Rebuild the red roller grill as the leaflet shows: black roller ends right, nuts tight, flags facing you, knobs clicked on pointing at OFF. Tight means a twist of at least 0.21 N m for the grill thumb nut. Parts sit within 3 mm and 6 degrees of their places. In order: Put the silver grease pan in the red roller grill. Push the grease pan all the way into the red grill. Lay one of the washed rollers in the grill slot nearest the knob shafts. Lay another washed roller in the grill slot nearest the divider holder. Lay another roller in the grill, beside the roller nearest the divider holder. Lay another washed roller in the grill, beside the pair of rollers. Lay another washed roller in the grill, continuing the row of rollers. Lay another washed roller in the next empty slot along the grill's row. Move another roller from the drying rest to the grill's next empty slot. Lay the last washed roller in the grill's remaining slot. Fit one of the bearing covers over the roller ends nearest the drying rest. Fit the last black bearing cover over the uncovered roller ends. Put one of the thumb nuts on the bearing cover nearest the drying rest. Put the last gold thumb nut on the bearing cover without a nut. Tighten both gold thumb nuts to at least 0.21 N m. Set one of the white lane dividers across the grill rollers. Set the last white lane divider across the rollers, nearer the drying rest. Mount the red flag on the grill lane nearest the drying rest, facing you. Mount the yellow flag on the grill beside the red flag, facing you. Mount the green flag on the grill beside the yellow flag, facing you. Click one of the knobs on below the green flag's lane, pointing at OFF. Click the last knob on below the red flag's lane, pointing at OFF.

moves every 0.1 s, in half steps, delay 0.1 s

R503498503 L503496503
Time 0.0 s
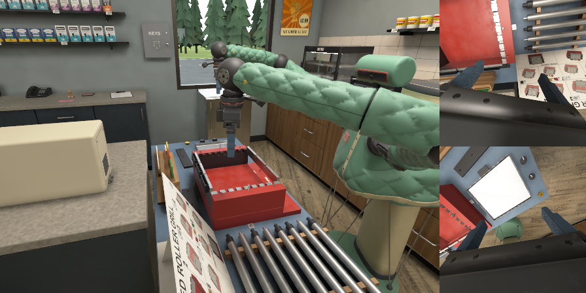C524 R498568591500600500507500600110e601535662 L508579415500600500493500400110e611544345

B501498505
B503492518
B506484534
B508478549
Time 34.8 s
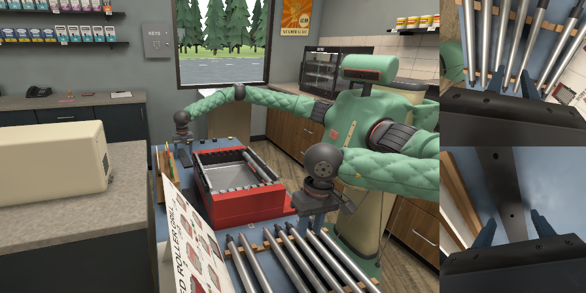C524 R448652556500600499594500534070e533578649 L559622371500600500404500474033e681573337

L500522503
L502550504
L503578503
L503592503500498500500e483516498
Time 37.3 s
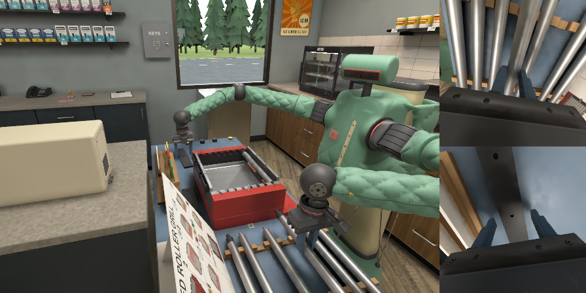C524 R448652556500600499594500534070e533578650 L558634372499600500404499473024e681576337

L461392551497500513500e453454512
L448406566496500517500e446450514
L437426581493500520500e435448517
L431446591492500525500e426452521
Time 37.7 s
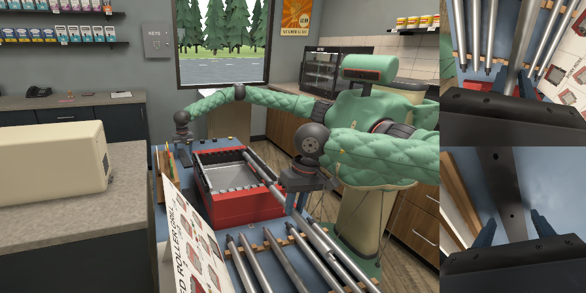C524 R448652556500600499594500534070e533578649 L548612384488599497405487473024e674566339

L426464597492500527500e422458522
L423478600493502529500e413464527
L422492602493502529500e407468530
L422502602493500529500e404470533
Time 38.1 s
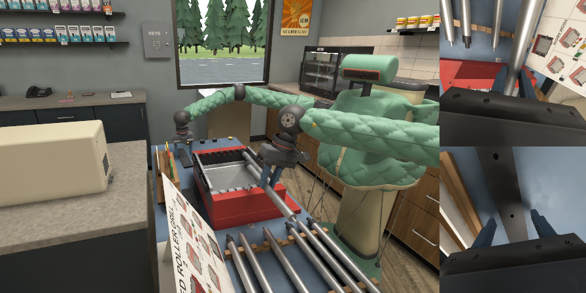C524 R448652556500600499594500534070e533578649 L532606405469595491409467474024e660557344

L423508600492500530500e399476539
L422512602491502529500e395478544
L425514599492502527500e394484548
L423514600493500529500e390488553
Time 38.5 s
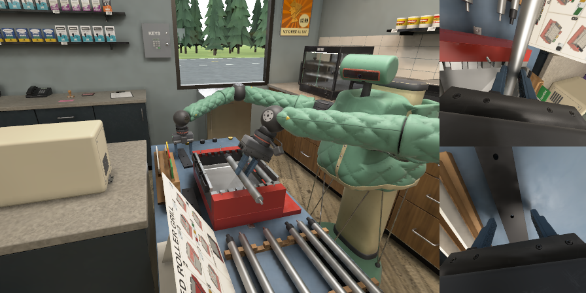C524 R448652556500600499594500534070e533578650 L514608427450585485418448477024e640550351

L426518597493500529500e390498556
L425520599493502529500e387498566
L428522594492500527500
L435522587493500526500
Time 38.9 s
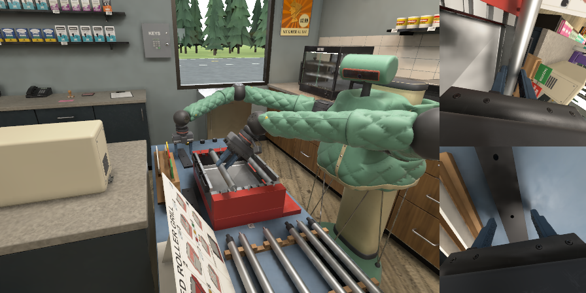C524 R448652557500600499594500534070e533578650 L499612446435574482429433480024e618547364

L448526572494502522500
L464526548495500514500
L482528524498500509500e455524527
L496526507e475520513
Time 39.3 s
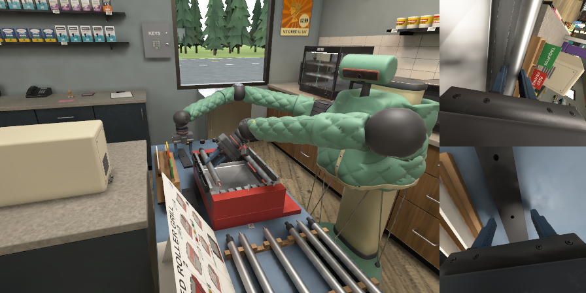C524 R447652557500600499594500534070e533578650 L486619463425562479440422483024e601550375

L501514498
hold
hold
hold
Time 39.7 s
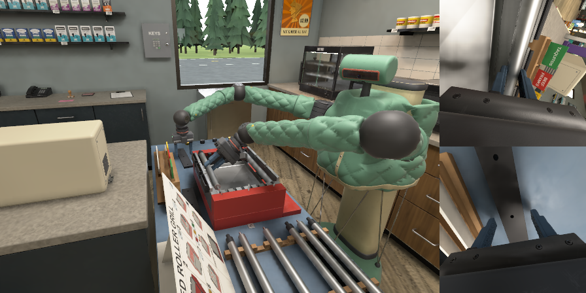C524 R448652557500600499594500534070e533578650 L486622463424562479440421483024e599552376

hold
hold
L504498495
L505498494
hold
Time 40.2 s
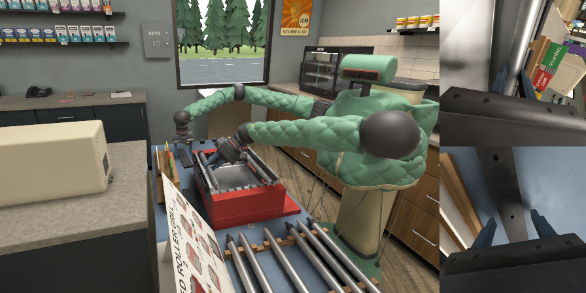C524 R447652557500600499594500534070e533578650 L486622463424562479440421483024e599552376

hold
hold
L503506497
L503516497
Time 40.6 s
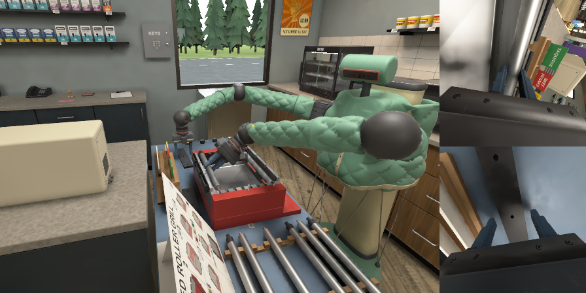C524 R447652557500600499594500534070e533578650 L486623462424562479440421483024e599552376

L503522497
L503518497500500503500
L503508500
hold
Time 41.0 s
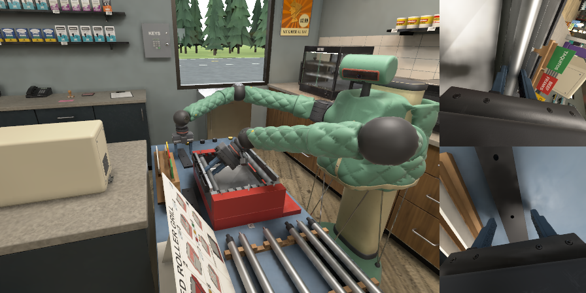C524 R447652557500600499594500534070e533578650 L486627462424561479441421483024e599555375

hold
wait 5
L501498498500500500510
L501498498500500500505
hold
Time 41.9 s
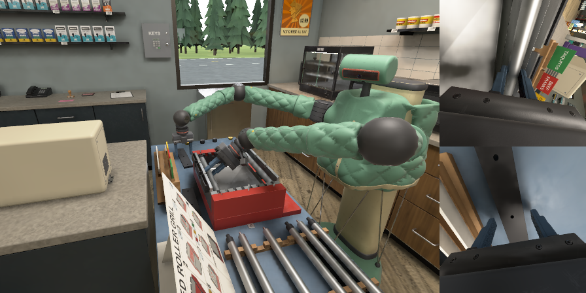C524 R448652557500600499594500534070e533578650 L486627462424561479441421483027e598555375

hold
L503496500
hold
hold
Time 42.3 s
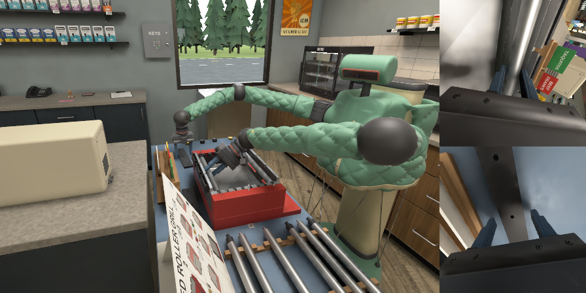C524 R447652557500600499594500534070e533578650 L486628462424561479441421483029e598555375

hold
L519484503
L534470506e507484501
L533464505
L521464497500500497504
